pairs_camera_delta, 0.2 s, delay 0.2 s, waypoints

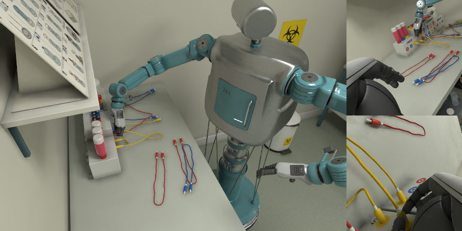R -294 86 1271, -41 68 61, 39 74 -55, 3, tips 21 35 106, 18 61 108, 7 45 63. L 362 216 878, -9 48 88, 98 20 -1, 96, tips 15 12 123, 21 -106 124, 4 -106 125. Base. Camera 978, 0 -77 -64

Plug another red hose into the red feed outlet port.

R: position x=+53 y=-28 z=+3 rotation rx=-2.0 ry=+13.1 rz=+12.3 grip=+7 thumb thumb_x=-3 thumb_y=-6 thumb_z=+1 index index_x=-1 index_y=+5 index_z=-1 middle middle_x=+0 middle_y=-2 middle_z=+9 | L: position x=+0 y=+0 z=+0 rotation rx=-0.1 ry=-0.4 rz=-0.7 | base forward=+0 left=+0 turn_left=+0.0
